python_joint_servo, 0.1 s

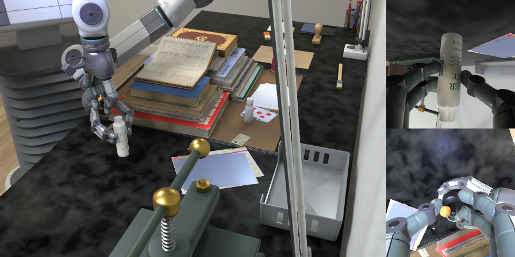R joints 99 8 -86 84 88 -93 -121, 601 66 181, 0 0 -100, -96 -29 0, 16, tips 0 -17 145, 12 17 146, -12 15 146. L joints 98 29 -127 120 11 -89 36, 601 98 93, 85 17 -50, -19 98 0, 21, tips 0 19 145, 12 -20 146, -12 -20 146. Torso joints 197. Camera 1536 -127 724, -76 35 -55, 41 91 0
right.servo_j([1.729, 0.138, -1.505, 1.466, 1.536, -1.626, -2.110])
right.gripper.move(0.016)
right.move_thumb(0.000, -0.017, 0.145)
right.move_index(0.012, 0.017, 0.146)
right.move_middle(-0.012, 0.015, 0.146)
left.servo_j([1.715, 0.511, -2.222, 2.092, 0.199, -1.553, 0.630])
left.gripper.move(0.021)
left.move_thumb(0.000, 0.019, 0.145)
left.move_index(0.012, -0.020, 0.146)
left.move_middle(-0.012, -0.020, 0.146)
torso.move(0.197)

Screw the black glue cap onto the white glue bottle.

right.servo_j([1.723, 0.102, -1.510, 1.438, 1.526, -1.619, -2.102])
right.gripper.move(0.001)
right.move_thumb(0.000, 0.003, 0.137)
right.move_index(0.012, -0.001, 0.138)
right.move_middle(-0.012, 0.000, 0.140)
left.servo_j([1.713, 0.487, -2.226, 2.085, 0.173, -1.514, 0.610])
left.gripper.move(0.007)
left.move_thumb(0.000, -0.009, 0.131)
left.move_index(0.012, 0.004, 0.136)
left.move_middle(-0.012, 0.003, 0.137)
